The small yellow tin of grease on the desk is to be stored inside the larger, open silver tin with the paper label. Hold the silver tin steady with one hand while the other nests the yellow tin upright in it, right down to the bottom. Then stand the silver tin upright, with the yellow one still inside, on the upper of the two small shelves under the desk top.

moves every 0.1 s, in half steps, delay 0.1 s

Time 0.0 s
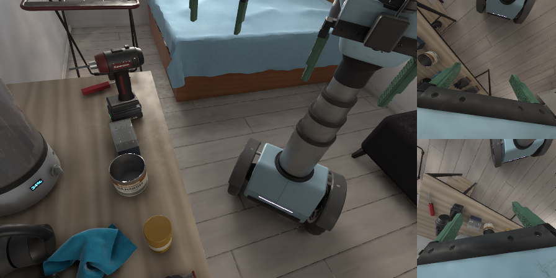C547 R508561400501600500590500457110e505499474 L560552329501600500590500457110e634502328

hold
R498500500
R494502497498496502500
R487506491496490504500
R477512486493484505500
R468516481489478507500e490534503
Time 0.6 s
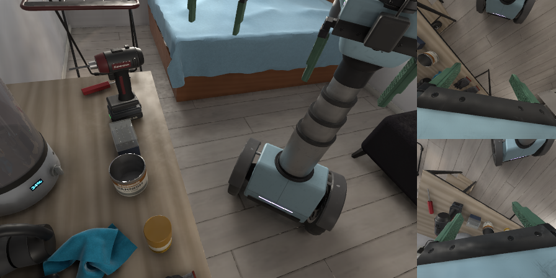C547 R507562399499600499592500460110e504500474 L560552329501600500590500457110e634502328

R460520476487472511500e486548501
R455524471488464515500e484550498
R449528465488458519500e484554496
R446532458488454523500e484560494
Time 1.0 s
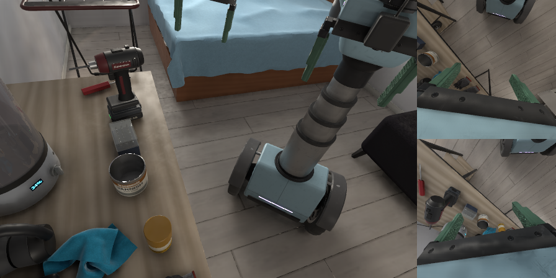C547 R500565395494599491597503476110e501509475 L560552329501600500590500457110e634502328

R443534452487450527500e485564488
R443536446491446531500e486568482
R446538440492442537500e487572473
R450540435496440542500e489576471
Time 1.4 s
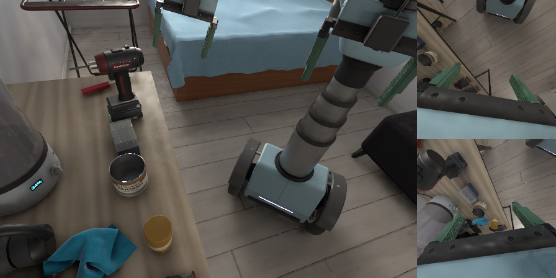C547 R488573385483596478597520512110e498523472 L560552329501600500590500457110e634502328

R455538427499438546500e492576463
R462532418503436549500e493572451
R473530413507436553500
R483524408510436557500
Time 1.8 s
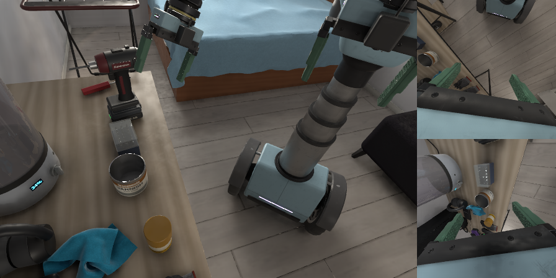C547 R477582368466586463565550557110e496540463 L560552329501600500590500457110e634502328

R494516405512436560500
R502508402514438562500
R514500403516442564500
R524494404516448564500e515546433
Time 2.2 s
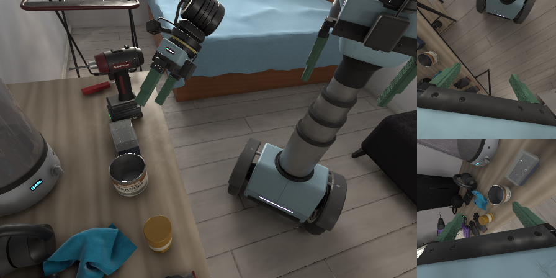C547 R475586350454574451513560579110e497554449 L560552329501600500590500457110e634502328

R530486407516452562500e519544434
R535482413516456560500e518534438
R540478422514462556500e516524443
R541476430511466551500e517520449
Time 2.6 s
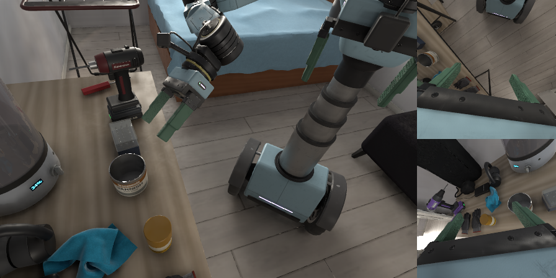C547 R481584329444556439456542579110e500562435 L560552329501600500590500457110e634502328

R539474438509472545500e517516455
R535478449508478539500e514512461
R530482461507484531500e511508471
R523486474504488522500e508506479
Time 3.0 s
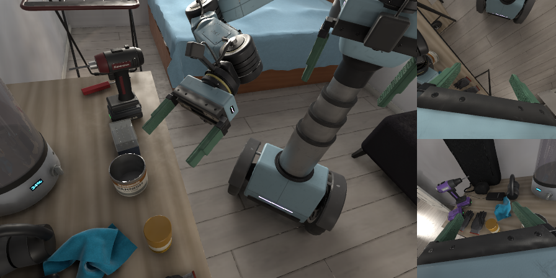C547 R491578313442539429426510566110e504566425 L560552329501600500590500457110e634502328

R514490485501494514500
R507498495501496506500
hold
R500500500
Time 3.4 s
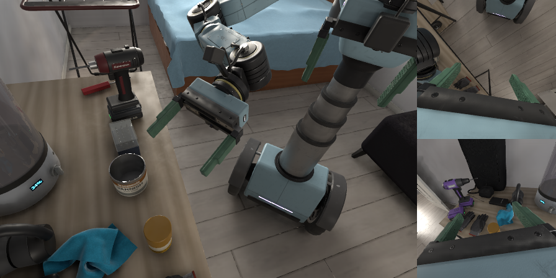C547 R494576309442534426421500562110e505566421 L560552329501600500590500457110e634503328

hold
hold
R500504500 L500504500
R500514500e502514500 L500514500e500514500
R500526500e502528500 L500526500e500526500
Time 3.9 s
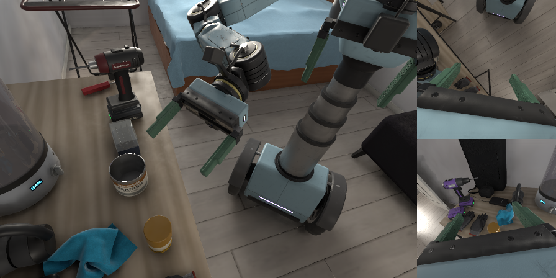C547 R494576309442534426421500561110e505566422 L560553329501600500590500457110e634503328

R498536500e500538500 L500536500e500536500
R498544500e500542500 L500544500e500542500
R500552500e502546500 L500554500e500548498
R500548500e502544500 L500548500e500544498
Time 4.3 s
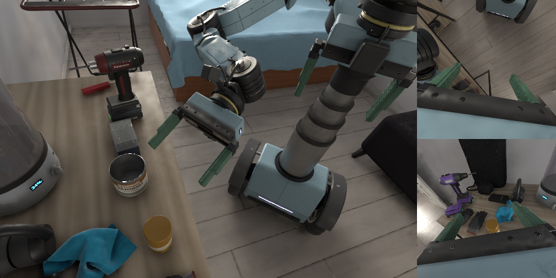C547 R494586309442534426421500561110e505574422 L560562329501600500590500457110e634510327

R500542500e500540500 L500540500e500540500
R500538500e500540500 L500538500e500540500
R500540500e500540500 L500542500e500540500
R500538500e500540500 L500540500e500540500
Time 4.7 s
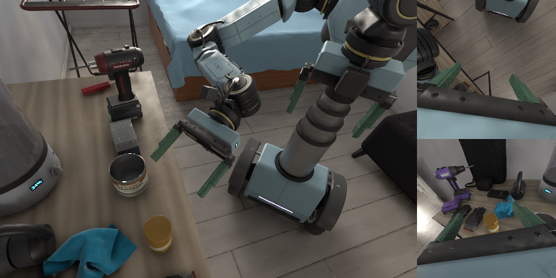C547 R494594309442534426421500561110e505583422 L560570329501600500590500457110e634520327

R500540500e500540500 L500538500e500540500
R500538500e500538500 L500538500e500540500
R500536500e500538500 L500536500e500538500
R500536500e500538500 L500538500e500538500
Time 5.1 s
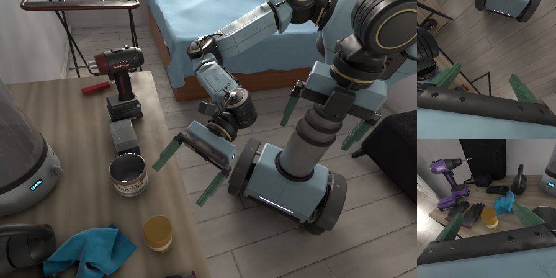C547 R494603309442534426421500561110e505592422 L560579329501600500590500457110e634528327

R500540500e500538500 L500538500e500538500
R500540500e500538500 L500538500e500538500
R500538500e500538500 L500538500e500538500
R500536500e500538500 L500538500e500538500
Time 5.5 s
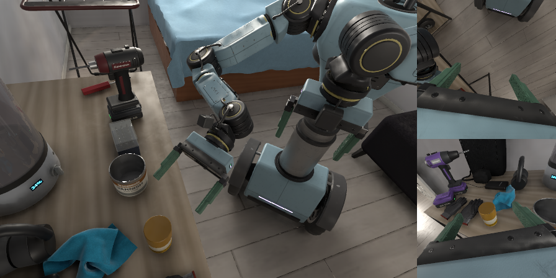C547 R494612309442534426421500561110e505600422 L560589329501600500590500457110e634537327

R500536500e498536500 L500536500e500536500
R500538500e500538500 L500538500e500538500
R500536500e500538500 L500534500e500536500
R500528500e498534498 L500528500e500532502
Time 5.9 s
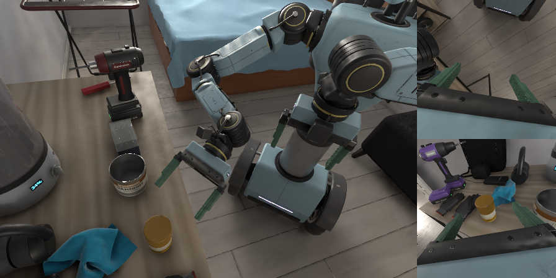C547 R494621309442534426421500561110e505609422 L560597329501600500590500457110e634545327

R500516500e496524498 L500516500e500522504
hold
hold
hold
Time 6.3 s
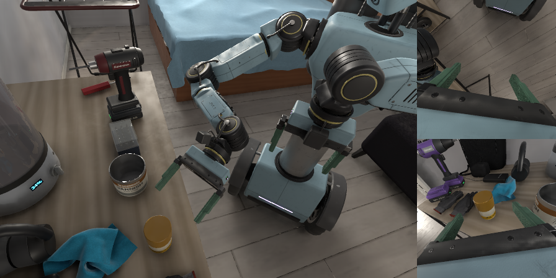C547 R494623309442534426421500561110e505614421 L560600329501600500590500457110e634550328

hold
hold
R493512487500502500468 L506502484502490500462
R483524474500504500500 L511504469504478498500
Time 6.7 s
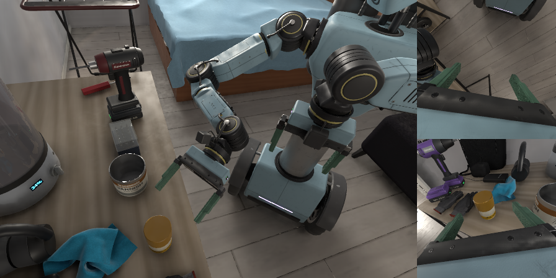C547 R494623309442534426421500561110e505614421 L560600329501600500590500457110e634550328

R476534463500504498500 L514504457506472497500
R474538459500504498500 L517504455508468497500
R474536459500504500500 L519504452508464499500
R478532464 L517506449508464499500
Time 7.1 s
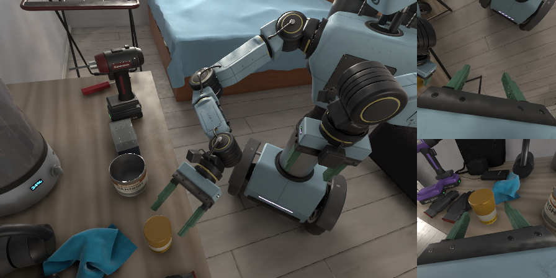C547 R489631300440535428423500564078e508616415 L564601319502600506598500479072e636552326

R481528472498502500500 L515504451510466499500
R484522476 L515504455510468499500
R488518479 L514504459506472501500
R491514485 L511502469502478500500
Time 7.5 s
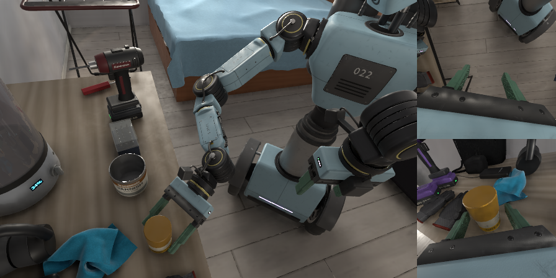C547 R485637294439534428424500565078e512617409 L567601309500599513600500504072e638554323

R495508491 L506502482502488500500
R498502498
hold
hold
